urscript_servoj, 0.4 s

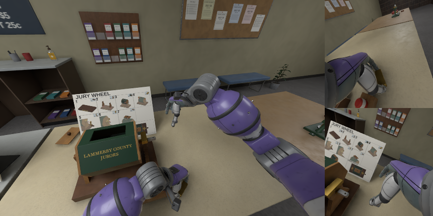R joints 68 41 -29 116 -131 89 -133, 532 -155 1022, 0 26 -97, 100 2 0, 48, tips 15 4 125, 15 91 125, 6 44 74, -10 41 66. L joints 52 14 -66 110 31 -67 25, 323 -147 815, -19 -14 -97, -60 80 0, 30, tips 15 -16 124, 16 -79 125, 6 -44 69, -10 -40 61. Torso joints 446. Base. Head -15 35. Camera 165 -22 1348, 79 -21 -57, -25 -97 0
servoj([1.1833, 0.7138, -0.5049, 2.0173, -2.2940, 1.5487, -2.3263]) # right
rq_move(127) # right
set_thumb([0.015, 0.004, 0.125]) # right
set_index([0.015, 0.091, 0.125]) # right
set_middle([0.006, 0.044, 0.074]) # right
set_ring([-0.010, 0.041, 0.066]) # right
servoj([0.9060, 0.2388, -1.1590, 1.9150, 0.5352, -1.1747, 0.4293]) # left
rq_move(175) # left
set_thumb([0.015, -0.016, 0.124]) # left
set_index([0.016, -0.079, 0.125]) # left
set_middle([0.006, -0.044, 0.069]) # left
set_ring([-0.010, -0.040, 0.061]) # left
set_torso([0.446])
set_base([0.000, 0.000, 0.0000])
set_head([-0.2552, 0.6123])

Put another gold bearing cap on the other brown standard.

rq_move(128) # right
set_ring([-0.010, 0.041, 0.065]) # right
servoj([0.9410, 0.2337, -1.1321, 1.9765, 0.5664, -1.2539, 0.4541]) # left
rq_move(215) # left
set_thumb([0.020, -0.062, 0.107]) # left
set_index([0.022, -0.027, 0.102]) # left
set_middle([0.006, -0.044, 0.065]) # left
set_ring([-0.010, -0.041, 0.057]) # left
